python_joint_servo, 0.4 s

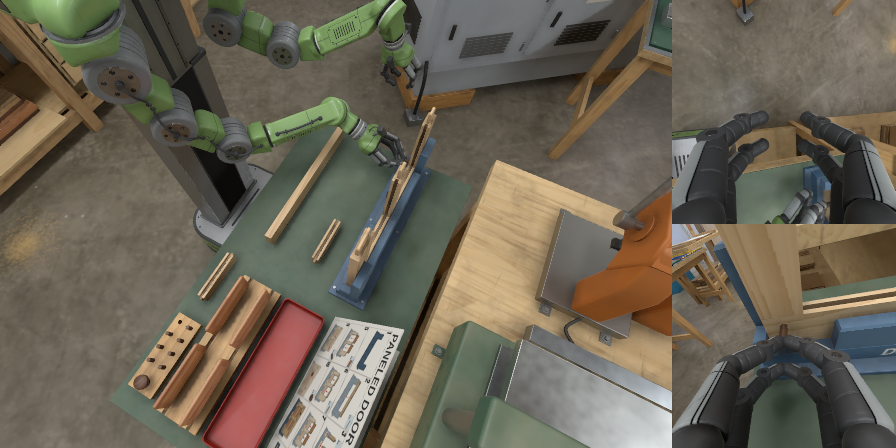R joints -49 14 13 68 116 63 -39, 592 176 66, 86 11 -49, 2 -98 -17, 0, tips 18 -6 146, 18 6 146, -18 6 147, -18 -6 147. L joints 20 -23 80 64 126 127 -71, 494 391 170, 26 24 -94, 97 -7 25, 34, tips 19 25 146, 18 -25 146, -18 -26 147, -18 25 147. Torso joints 669. Base. Camera 712 -497 972, -19 38 -91, 88 47 1
right.servo_j([-0.864, 0.239, 0.230, 1.196, 2.029, 1.095, -0.678])
right.gripper.move(0.000)
right.move_thumb(0.018, -0.006, 0.146)
right.move_index(0.018, 0.006, 0.146)
right.move_middle(-0.018, 0.006, 0.147)
right.move_ring(-0.018, -0.006, 0.147)
left.servo_j([0.358, -0.402, 1.394, 1.123, 2.207, 2.223, -1.237])
left.gripper.move(0.034)
left.move_thumb(0.019, 0.025, 0.146)
left.move_index(0.018, -0.025, 0.146)
left.move_middle(-0.018, -0.026, 0.147)
left.move_ring(-0.018, 0.025, 0.147)
torso.move(0.669)
base.move(0.000, 0.000, 0.000)

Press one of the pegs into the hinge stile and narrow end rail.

right.servo_j([-0.864, 0.248, 0.228, 1.184, 2.020, 1.100, -0.669])
right.move_thumb(0.019, 0.000, 0.143)
right.move_index(0.018, -0.004, 0.142)
right.move_middle(-0.018, -0.005, 0.142)
right.move_ring(-0.018, 0.005, 0.142)
left.servo_j([0.357, -0.397, 1.391, 1.119, 2.207, 2.222, -1.236])
left.move_middle(-0.018, -0.025, 0.146)
